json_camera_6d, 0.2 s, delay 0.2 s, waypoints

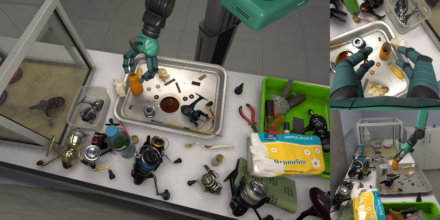R -104 -136 709, -36 78 51, -81 -54 26, 54, tips 19 -35 146, 18 36 146, -18 35 147, -18 -35 146. Camera 681, -3 -44 -90
{"arm": {"position": [-0.104, -0.136, 0.709], "rotation": [-0.475, 0.324, -0.818, -0.805, -0.535, 0.255], "gripper": 0.054, "thumb": [0.019, -0.035, 0.146], "index": [0.018, 0.036, 0.146], "middle": [-0.018, 0.035, 0.147], "ring": [-0.018, -0.035, 0.146]}}

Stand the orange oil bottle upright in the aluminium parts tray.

{"arm": {"position": [-0.091, -0.169, 0.681], "rotation": [-0.475, 0.325, -0.818, -0.805, -0.535, 0.256], "gripper": 0.054, "thumb": [0.019, -0.035, 0.146], "index": [0.018, 0.036, 0.146], "middle": [-0.018, 0.035, 0.146], "ring": [-0.018, -0.035, 0.146]}}
